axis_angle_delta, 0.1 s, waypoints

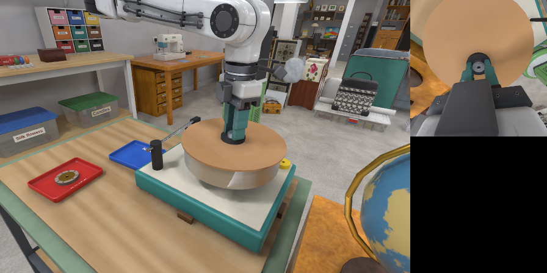R 596 381 985, 0 0 -100, -42 -91 0, 28. Base. Camera 981 618 1208, -67 -57 -47, -66 75 4

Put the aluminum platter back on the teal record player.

position: 0.0 0.0 -2.4; rotation: -0.58 0.08 -0.81 0.4; gripper: 0.0
base: 0.0 0.0 0.0
